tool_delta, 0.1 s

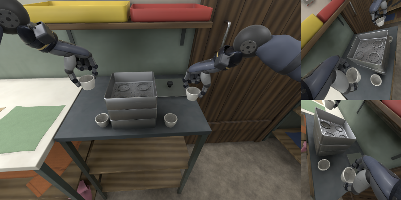R 161 294 404, 0 100 0, -69 0 72, 28, tips 15 17 124, 15 75 126, 6 45 64, -10 43 57, -22 42 52. L -215 234 389, 0 100 0, -60 0 -80, 28, tips 15 -17 124, 15 -74 125, 6 -45 64, -10 -43 57, -22 -41 52. Base. Head 0 40. Camera 422, 0 64 77, 100 0 0

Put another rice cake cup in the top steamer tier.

R501510480500500497485t501509499i502491499m500500500r500499500l500500500 L511471482500500507485t501492499i501508499m500500500r500500500l500500500 B500500500 E501500
